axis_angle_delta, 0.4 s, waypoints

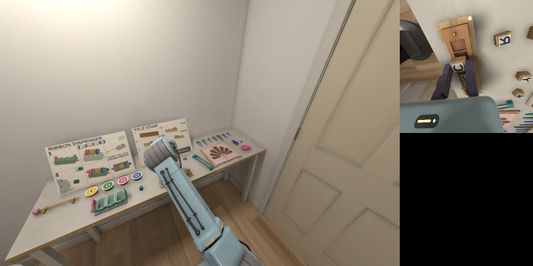R 667 26 61, -3 15 -99, 100 1 -3, 26. Camera 20 142 729, 76 -41 -50, -47 -88 0

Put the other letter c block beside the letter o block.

position: 0.1 0.0 -0.7; rotation: -0.07 -0.14 -0.99 0.2; gripper: 2.0
